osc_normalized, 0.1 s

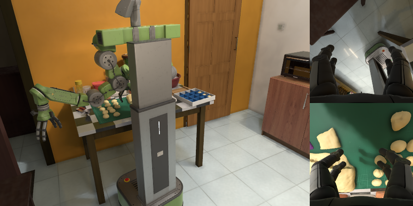R 385 -63 94, 1 -1 -100, 22 97 -1, 85, tips 19 -50 147, 18 50 147, -18 50 147, -18 -50 147. L 103 588 138, 0 0 -100, 69 -72 0, 126, tips 18 74 147, 18 -74 147, -18 -74 147, -18 74 147. Base. Camera -1162 665 754, 77 -50 -39, -56 -83 -4

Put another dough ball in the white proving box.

[-0.070, 0.161, -0.032, 0.002, 0.005, -0.010, -0.34, 0.000, 0.000, 0.000, 0.000, 0.000, 0.000, 0.000, 0.000, 0.000, 0.000, 0.000, 0.000, 0.000, 0.000, 0.000, 0.000, 0.000, 0.000, -1.00, 0.000, 0.000, 0.000, 0.000, 0.000, 0.000, 0.000, 0.000, 0.000, 0.000, 0.000, 0.000, 0.000, 0.000, 0.000]
